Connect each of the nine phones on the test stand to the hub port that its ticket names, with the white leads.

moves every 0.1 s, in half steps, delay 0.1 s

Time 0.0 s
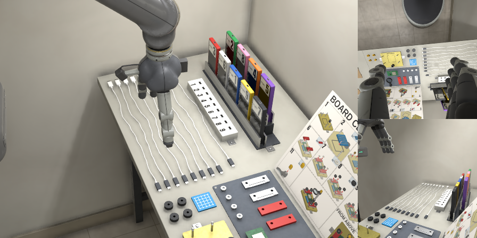C542 R491727509500600500478500598152t500408676i530590678m500590678r470590678e408607495

hold
Ri500503499r500503499
Ri500513494r500513494
Ri500521490r500521490
Ri500528482r500528482
Ri500521485r500521485
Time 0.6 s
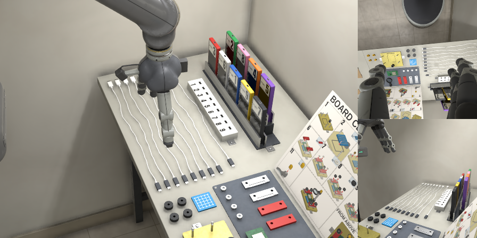C542 R491727509500600500478500598152t500408676i530606671m500590678r470606671e408607495

Ri500512490r500512490
hold
Ri500508494r500508494
Rt500501500i500507494m500499500r500507494
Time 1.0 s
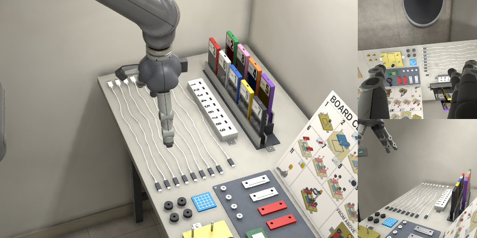C542 R491727509500600500478500598152t500407676i530618663m500590678r470618663e408607495

R500500500500526500500t500509500m500491500
R500500500500568500500t500512500m500488500
R500500500500594500500t500511500m500489500
R500500500500600500500t500509499m500490499
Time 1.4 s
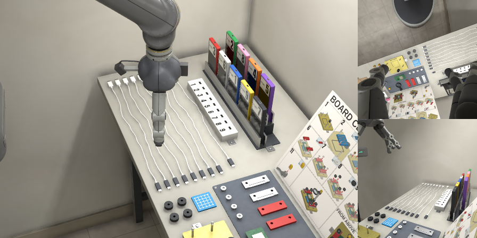C542 R491727509500600500512500599140t500416677i530624657m500580679r470624657e408607496

R500500500500598500500t500508499m500489499
R500500500500598500500t500507500m500489500
R500498500500600500500t500507500m500488500
R500498500500600500500t500507500m500488500
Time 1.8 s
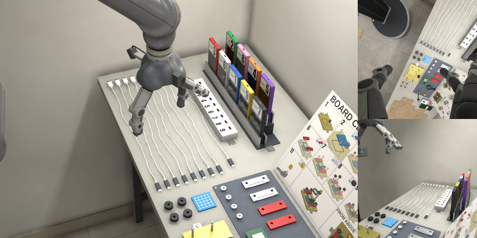C542 R491727509500600500578500562119t500425676i530624657m500568678r470624657e408607499

R499500501500598500500t500507500m500488500
R499500501500598500500t500508500m500488500
R500500500500598500500t500508500m500488500
R500500500500598500500t500509499m500488495
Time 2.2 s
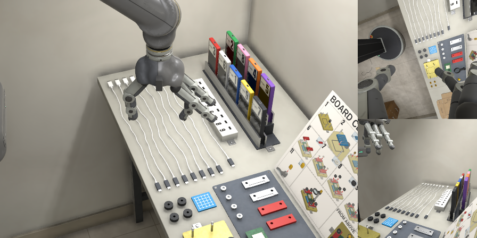C542 R491727509500600500600500490098t500433676i530624657m500554678r470624657e407607502

R499502501501592499500t500509500m500488490
R500502506506560495500t500510499m500487483
R498506515511524488500t500510500m500488486
R496516544515510481500t500510500m500489491
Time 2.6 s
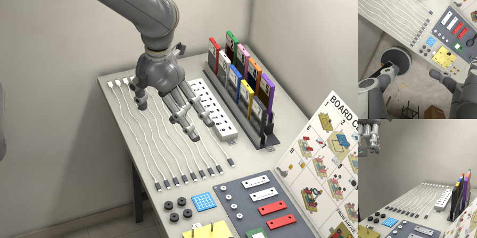C542 R491728510503600503579499439071t500443676i530624657m500537665r470624657e406606503

R496526573518510478500t500512494m500490497
R494532592518510478500t500512489m500488499
R491534597517508480500t500512485m500488500
R488532597516506482500t500513486m500495500
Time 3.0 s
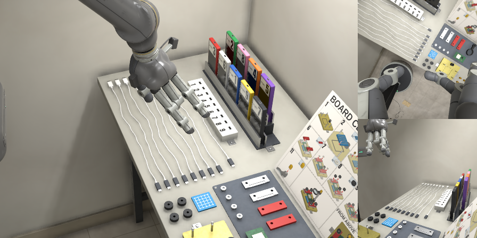C542 R490734526519597514574496433044t500457669i530624657m500524660r470624657e402605504

R484530598515506484500t500510491m500496500
R479526599514508485500t500508496m500498500
R474522599514508485500t500506499
R467518597514506485500t500505500
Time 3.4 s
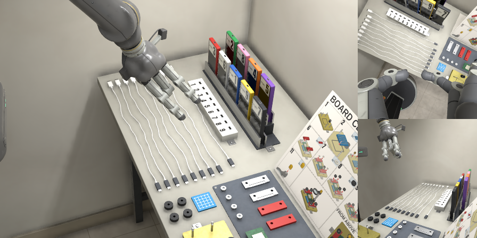C542 R487740548531592523569495428026t500469657i530624657m500519660r470624657e401605508

R460512596515506484500t500508500
R453506594515506484500t500506500
R446502592512506484500t500505500
R439496587512506484500t500504500
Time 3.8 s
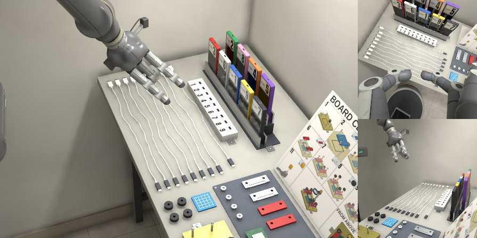C542 R478743569543585530564494424019t500476658i530624657m500518660r470624657e399605513

R432490586515508484500t500501500m500498500
R428484576515508484500t500504498i500498502m500492496r500498502
R426480570515508484500t500501499i500500499m500498499r500500499
R422476565516508482500t500505498i500498502m500494497r500498502
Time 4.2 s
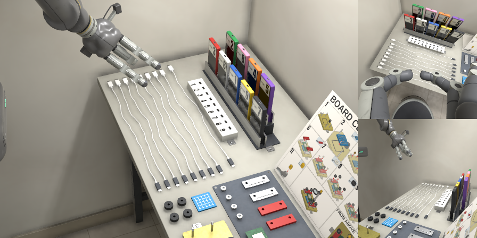C542 R463740587555576535559495419012t500478657i530624658m500514658r470624658e391605521

R419476560517508480500t500501501i500501499m500505502r500501499
R425476551520510477500i500504496r500504496
R436480542521512476500i500503497r500504497
R459488526518510481500i500503497r500503497
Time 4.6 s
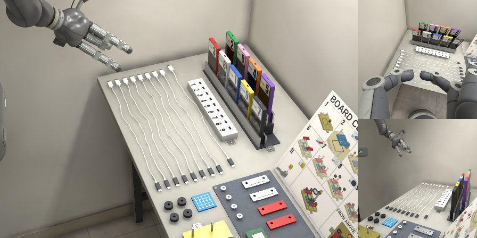C542 R447734599569561540552498414013t500480657i530622659m500516659r470622659e384605526

R481496512512506486500i500504496
R496498504r500501499
R500500500503500497500
hold
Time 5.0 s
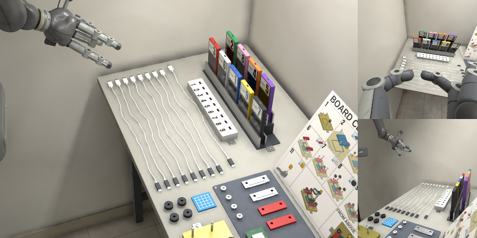C542 R443733602575552541548500412015t500480658i530622660m500518660r470625657e382607532

hold
hold
R501508501e501510499
R500524500e501524499
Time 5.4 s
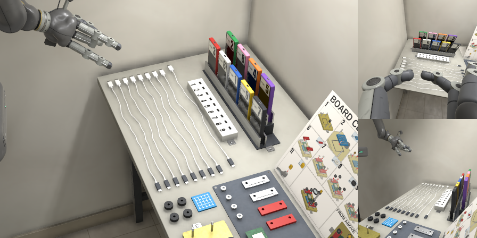C542 R443733602575551542548500412015t500480658i530622660m500518660r470625657e383607533

R500538500e501538501
R500548500e502544509
R500550500e504546510
R500544500e503542503
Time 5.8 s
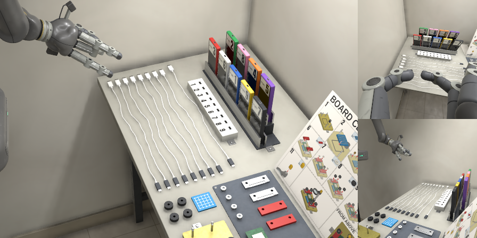C542 R443742602575551542548500412015t500480658i530622660m500518660r470625657e383615534

R500540500e500540500
R500538500e499538499
R500534500e497538494
R500524500e495532486
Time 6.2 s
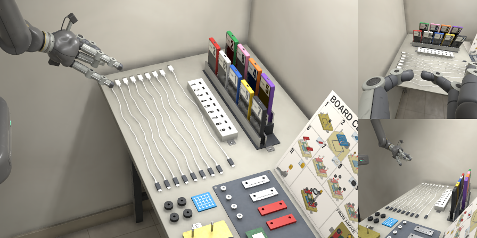C542 R443751602575551542548500412015t500480658i530622660m500518660r470625657e383624534

R500510497
hold
hold
hold
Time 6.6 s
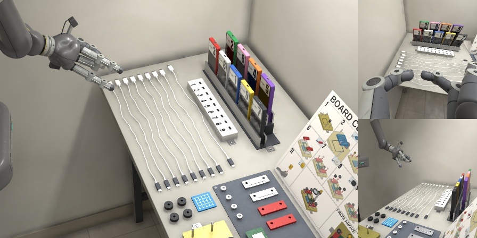C542 R443753602575551542548500412015t500480658i530622660m500518660r470625657e383628532

hold
B501500499
B510500494
B525500485
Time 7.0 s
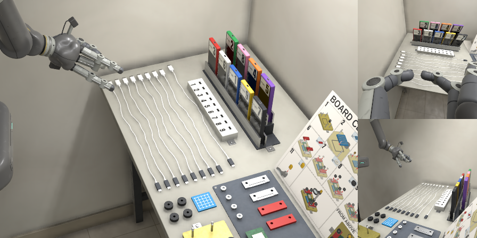C542 R443753602575551541548500412015t500480658i530622660m500518660r470625657e383628533

B540499477
B550499471
B552499470
B548499472
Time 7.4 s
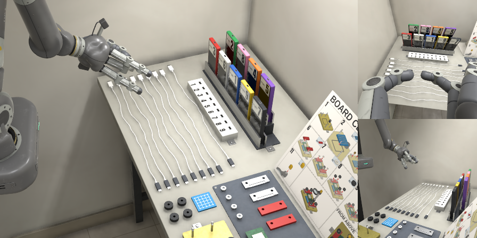C542 R470754599578551536541500409015t500480658i530622660m500518660r470625657e401628534

B539499476
B526499485
hold
hold
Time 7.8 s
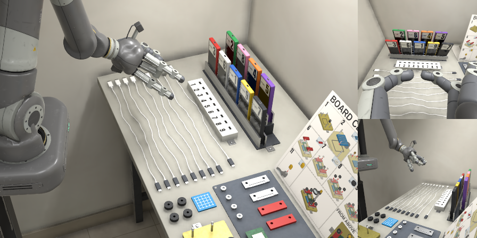C542 R491754594580552531536500407015t500480658i530622660m500518660r470625657e421628534

hold
hold
hold
hold
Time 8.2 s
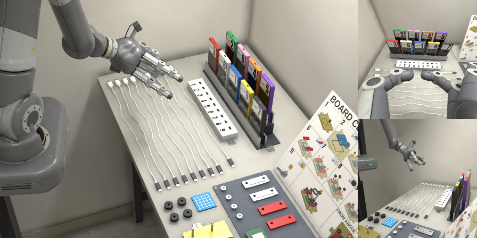C542 R490754594580551531536500407015t500480658i530622660m500518660r470625657e421628534

hold
R500500500
hold
hold
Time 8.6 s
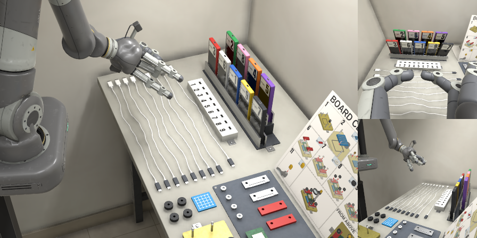C542 R490754594580551531536500407015t500480658i530622660m500518660r470625657e421628534

R499500501504508504500
R500502503510516508500
R498506507512522511500
R497512511515526514500
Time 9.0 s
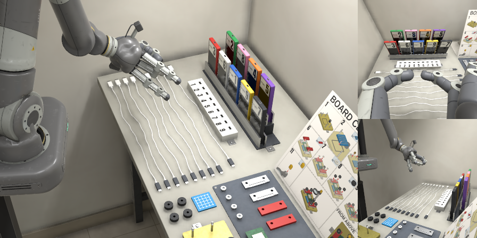C542 R490754595580553527528506404015t500480658i530622660m500518660r470625657e421628534

R496518514516528515500
R495524518518528516500
R495528524517528519500
R494532527517526519500
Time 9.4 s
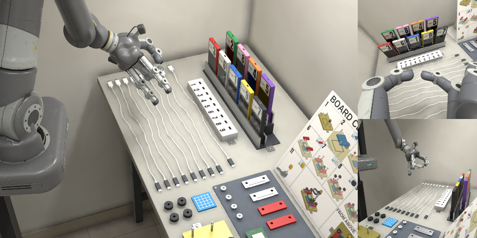C542 R489759598578560517506521402015t500480658i530622660m500518660r470625657e422631539

R494534532519526518500
R494538535517526519500
R495542539517524519500
R495542542517524522500
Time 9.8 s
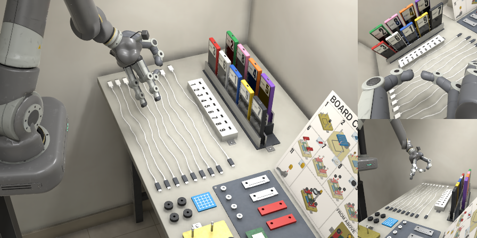C542 R487767606572569511482533408015t500480658i530622660m500518660r470625657e425635546

R496542547517522522500
R499540552519522524500
R503540557517522525500
R505538560516520526500
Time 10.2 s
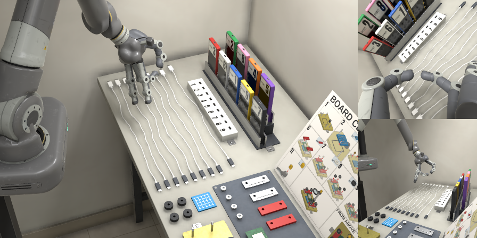C542 R486777617560579508459540418015t500480658i530622660m500518660r470625657e431641553

R508534563514520528500
R511530566515518529500
R513528569514518530500
R516524569511518530500
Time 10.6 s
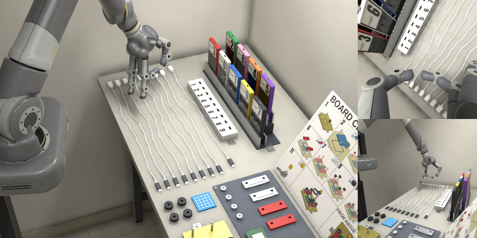C542 R488785631544589509438537431015t500480658i530622660m500518660r470625657e441650558

R519522569511516530500
R521520568510516532500
R519518563508516533500e581580500
R518518559505516533500e584594494
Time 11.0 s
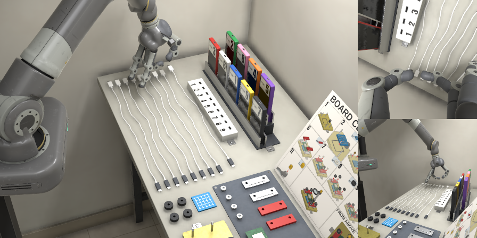C542 R491790647523597510422524442015t500480658i530622660m500518660r470625657e456663560

R520518552505516533500e575604497
R519518548505516533500e559606500
R516520539503516533500e544610506
R515522529500516530500e528608510
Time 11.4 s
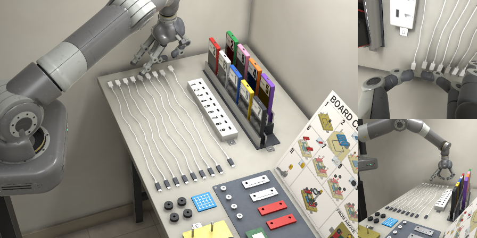C542 R495793658498599512412504454015t500480658i530622660m500518660r470625657e472686561

R510524518499514523500e512584511
R505520509501510516500e504554510
R501512504e501524501
hold
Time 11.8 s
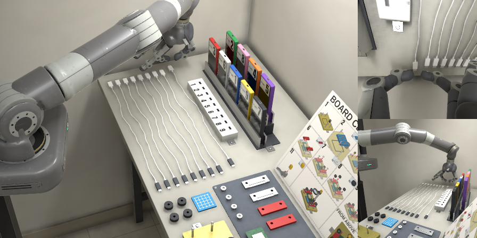C542 R496798662483598512408489462015t500480658i530622660m500518660r470625657e475705563

hold
hold
R505534490e513528488
R509566483500502500500e524560481
